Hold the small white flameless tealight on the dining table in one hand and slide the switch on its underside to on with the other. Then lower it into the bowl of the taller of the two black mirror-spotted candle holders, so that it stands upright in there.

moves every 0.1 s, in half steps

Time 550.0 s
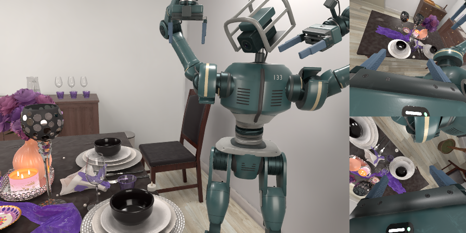C514 R510492502500600500599500484110e494473566 L586497455413550498489484598110e701491482

hold
R497502489501502499500 L497504500
R496506470504506499496e483496469 L494512500500502500497
R490514445506514497500e469494441 L493518499
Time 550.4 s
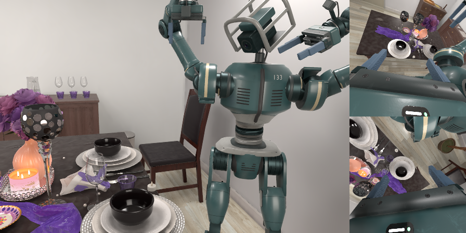C514 R510492500501600501598499482106e493472563 L585498455413550498489484598107e701491481

R486524421507520496500e459496417 L493518499e500508489
R484530405508526494500e458500401 L492520500499502499500
R483536401510528496494e469500401 L489526500499504499495
R480542401510530496500e486498409 L486532500499504499500
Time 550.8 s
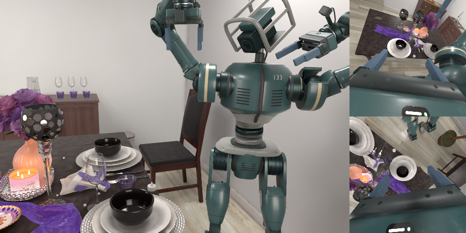C514 R506499479505600508593498463100e485472544 L583503455414550500491485598102e700492479

R480548401508532494497e487504414 L483536500499504499497
R480552407506534494500e487510419 L483540500499504499500
R479558411506536494496e483518424 L483542500499504499497
R479564417504538496500e483522432 L483544500499504499500
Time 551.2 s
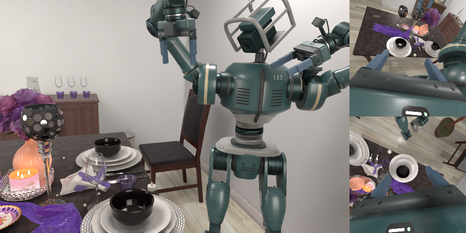C514 R502510460512599512581497441093e483474527 L579512455414551502494486599096e698493476

R480568426503538494497e486524443 L483544500499504499497
R480572438501538496500e484524456 L482542501499504499500
R480572446500538497496e482526467 L482542501499506499497
R482574456499540496500e477528477 L482542501
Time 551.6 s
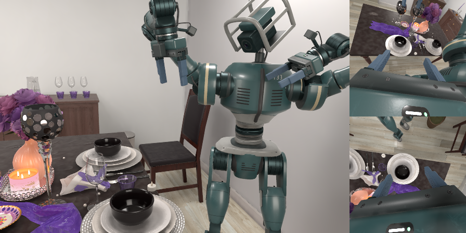C514 R498525447518598509561496421086e479479516 L576521455415552504497487599090e696493472

R483578466499538496497 L482542499499504499497
R484578479496538496500 L482542501497504500500
R484578487494538497496 L482542501497506500497
R486578497493538496500 L482542501
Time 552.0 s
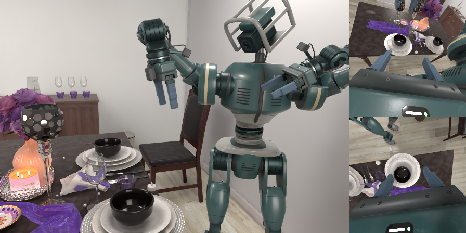C514 R495539443522598502540493409079e474484516 L572528455415552506500489599084e692494468

R487580504493538496497 L482544499499504499497
R487578513492538497500 L482544499499504499500
R489576520490538496496 L482542501499504499497
R490576527489538494500 L482542501499504499500
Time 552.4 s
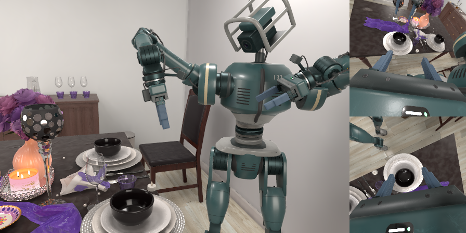C514 R492558445524596489509486401072e468490523 L568538455416553508503490599078e688495463

R489576534489538494497 L482542501499506499497
R490576541489536494500 L482542499499506499500
R494574545489536494497e480534565 L483542500499504499497
R494572551487536493500e492522565 L483544500499504499500
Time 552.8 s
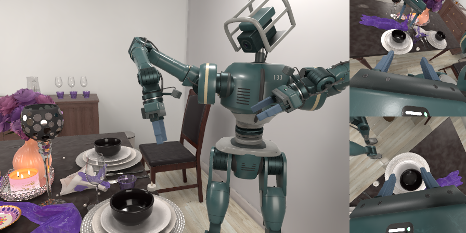C514 R490574454523594474482478404066e463498536 L564547455417554511507491599072e682498457

R493568555487534493496e504504564 L483542500499504499497
R494568557487534493500e514486554 L483546497499504499500
R496570558487536493500e524470541 L484550493499504499496
R496566558487536490500e527460524 L486548492
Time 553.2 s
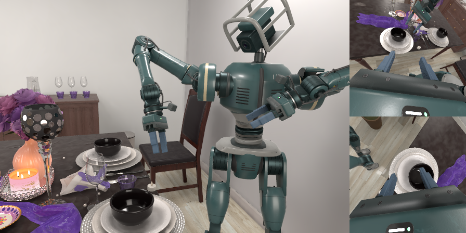C514 R489588466521589459458470415062e465496547 L560553455417555512509492599065e677499453

R506484480504492501500e493510493 L504502496500500500500
R508456452510476507500
R504466462507484504497
R499500499503498500497
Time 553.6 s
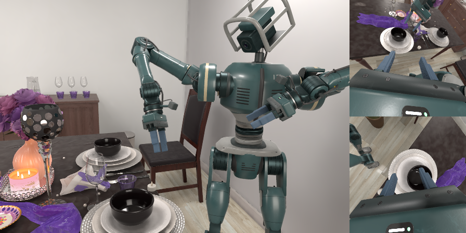C514 R489584462522590463464472411059e464497546 L561554455417555512509493599065e677499453

R501498499
L501500496
hold
hold
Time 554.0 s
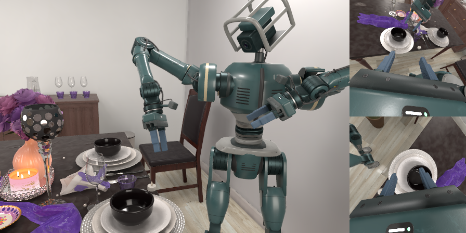C514 R490584463522590463465472411059e464497546 L561553455417555512509493599065e677499453

hold
R501512504499506499500 L499500504501500499500
R500526511499514496500 L496500510501502496496
R500542525499522493500 L493500518499502493500
R500552537497528492500 L490500524497502489494
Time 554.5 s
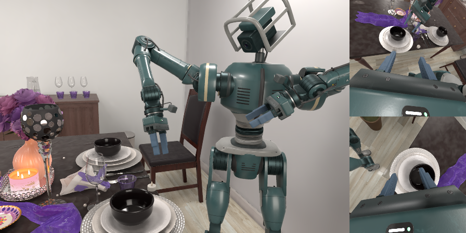C514 R490587464521590461458472413059e465496546 L560553456419557512510492599061e675496454

R499550541496528490500 L489498528497502489500
R499542541496524490500 L489496528497502489500
R500538540494522492500e530444425 L489498528499502487495
R501540547493524490500e540440381 L487498533499502484500
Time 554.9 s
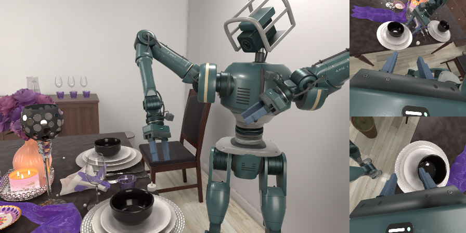C514 R490598474520586454439474425059e468488539 L558553463425564512510493599051e668487457

R499546552492528492500 L486498537499504484495
R497546559489530489500 L482500544497504483500
R489548565486532489500 L475504548496504482496
R492546565484532487500 L469512545494504483500
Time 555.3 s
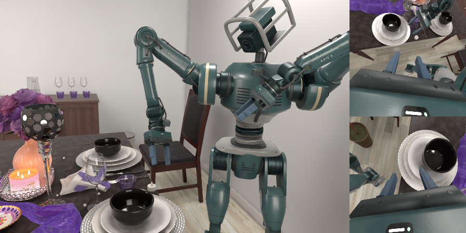C514 R489608486515581444423474442059e468490527 L554553471433573513512494599042e657477463

R492546565484532487500 L465522535497506486500
R490542561484532487500 L462532521
R489540559484530487500 L460538509500504497500
R489540557484530487500 L463542497500504503500
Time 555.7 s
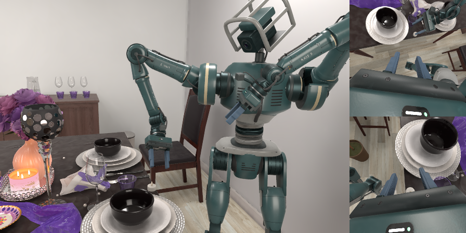C514 R486617498508573432410476464059e459505535 L546559477439578514515494599042e642474464

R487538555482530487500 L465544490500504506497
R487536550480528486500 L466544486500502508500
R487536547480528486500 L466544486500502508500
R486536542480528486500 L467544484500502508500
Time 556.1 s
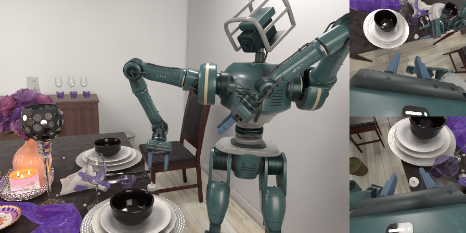C514 R484625509499563422402482487059e455522542 L539569474436575515517495598039e633481459

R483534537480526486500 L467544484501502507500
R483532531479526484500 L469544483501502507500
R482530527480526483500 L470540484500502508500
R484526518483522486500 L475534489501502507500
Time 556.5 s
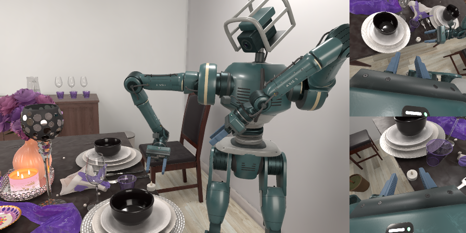C514 R480631516490551415401493508059e456536548 L532577471432571517519495598039e626490453

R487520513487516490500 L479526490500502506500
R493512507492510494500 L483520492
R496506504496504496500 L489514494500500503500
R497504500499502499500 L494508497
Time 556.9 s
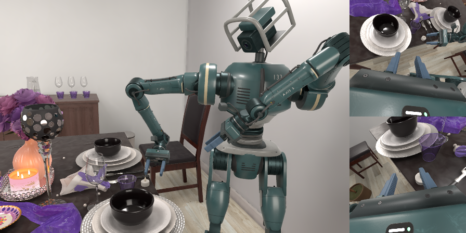C514 R478634518486545412401499516059e457542550 L528582469430569518520495598039e624496451

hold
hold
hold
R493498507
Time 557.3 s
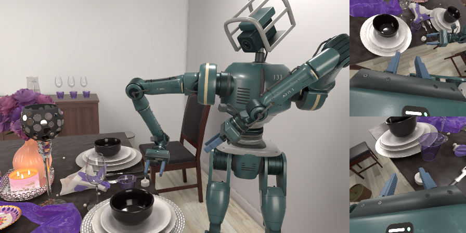C514 R478635518485545412401499516059e457543550 L528582469430569518520495598039e623496450

R484498516
R475498528
R470500533
R473510524
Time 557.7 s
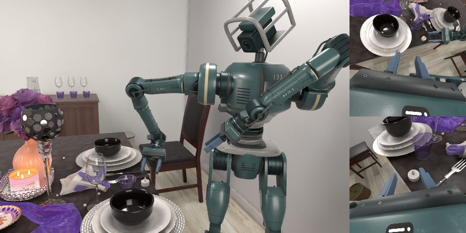C514 R473635524485546412401499516059e456542550 L528582469430569518520495598039e623496450

R479518513
R487516504
R494510500
R499504499
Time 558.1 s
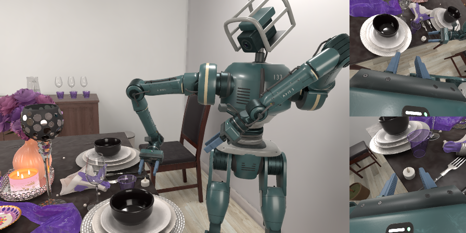C514 R471637524485545412401499516059e457544551 L528582469430569518520495598039e623496450

hold
hold
R499510493500500500497
R497522483
R494530475500500500497
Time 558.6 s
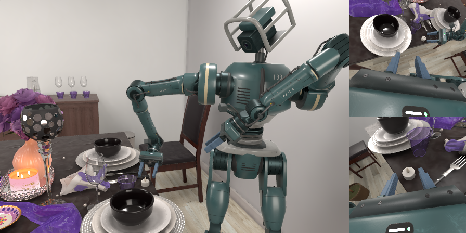C514 R470640523485545412401499516056e457545552 L528582469430569518520495598039e623496450

R494532472
R494526475500500500497
R497518480
R497508492
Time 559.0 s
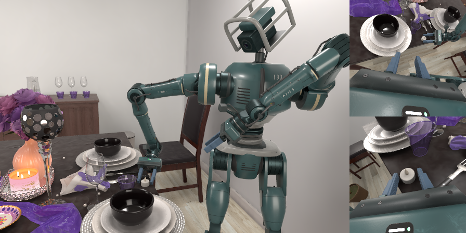C514 R469645518485545412401499516050e458549552 L528582469430569518520495598039e623496450

R500504497
hold
R500500500500500500497
R500500500
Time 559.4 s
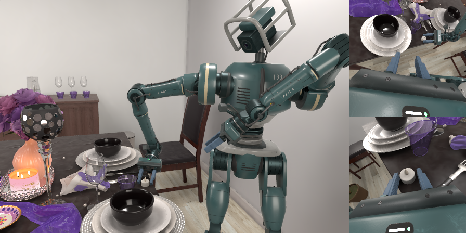C514 R469645517485545412401499516047e458549552 L528582469430569518520495598039e623496450

R500500500500500500497
hold
R500500500500500500497
hold
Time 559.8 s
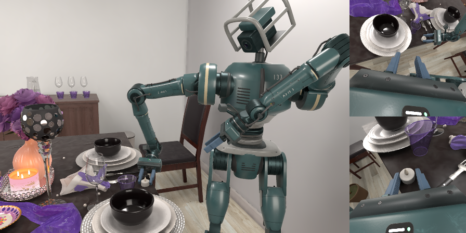C514 R469645517485545412401499516041e458549552 L528582469430569518520495598039e623496450

R500500500500500500497
hold
R500500500500500500497
hold
hold
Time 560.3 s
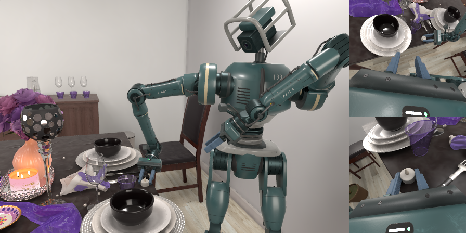C514 R469645517485545412401499516037e458549552 L528582469430569518520495598039e623496450

hold
R500494500 L500496500
R500482500e500482500 L500482500e501484499
R500466500e501464501 L500464500e501466499
R500454500e500452500 L500452500e500454500
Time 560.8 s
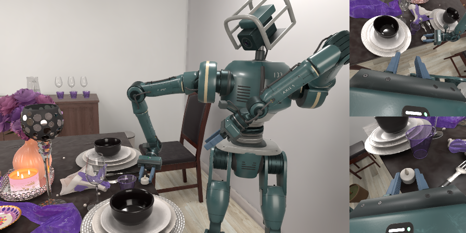C514 R469643517485545412401499516037e458545552 L528580469430569518520495598039e624493450

R501450501e499450499 L500450500e501452501
R500452500e500454500 L500454500e501454501
R500466500e503466503 L500468500e496464499
R500484500 L500484500e496480499
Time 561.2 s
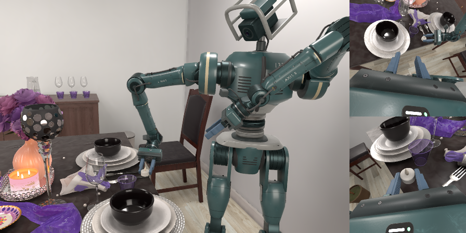C514 R469633517485545412401499516037e458536552 L528570469430569518520495598039e624483450

Le499496499
hold
hold
hold
